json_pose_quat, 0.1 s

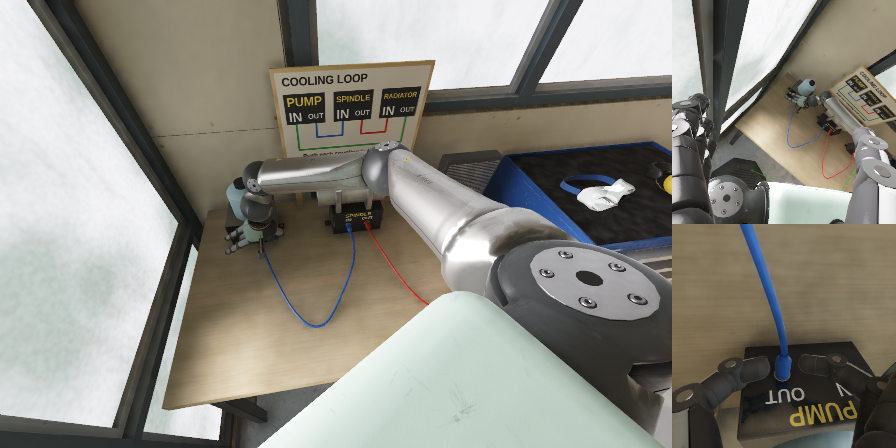R 667 -157 902, 33 0 -94, 33 94 11, 23, tips 0 -21 129, 23 103 129, 0 20 131, -23 101 130. L 187 229 1621, 77 -18 -62, 8 -92 38, 126, tips 0 76 145, 23 -74 147, 0 -74 147, -23 -74 147. Base. Head -36 49. Camera 117 -45 1568, 53 -39 -75, -59 -81 0
{"right": {"position": [0.667, -0.157, 0.902], "rotation": [0.164, 0.176, 0.970, 0.027], "gripper": 0.023, "thumb": [0.000, -0.021, 0.129], "index": [0.023, 0.103, 0.129], "middle": [0.000, 0.020, 0.131], "ring": [-0.023, 0.101, 0.130]}, "left": {"position": [0.187, 0.229, 1.621], "rotation": [0.157, 0.891, 0.118, 0.409], "gripper": 0.126, "thumb": [0.000, 0.076, 0.145], "index": [0.023, -0.074, 0.147], "middle": [0.000, -0.074, 0.147], "ring": [-0.023, -0.074, 0.147]}, "base": [0.000, 0.000, 0.000], "head": [-0.628, 0.849]}

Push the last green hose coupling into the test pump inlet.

{"right": {"position": [0.649, -0.152, 0.921], "rotation": [0.149, 0.143, 0.978, 0.034], "gripper": 0.024, "thumb": [0.000, -0.022, 0.129], "index": [0.023, 0.104, 0.128], "ring": [-0.023, 0.103, 0.130]}, "left": {"position": [0.186, 0.229, 1.621], "rotation": [0.156, 0.891, 0.117, 0.410]}}
